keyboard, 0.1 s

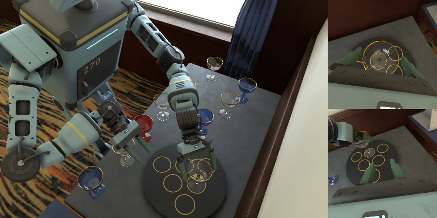R -77 751 454, 64 56 -52, -63 0 -77, 44. L 134 788 404, 24 76 -60, -92 -1 -38, 110. Base. Camera 920, 0 74 67, 100 0 0

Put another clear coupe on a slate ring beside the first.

L> a4 r7 w8
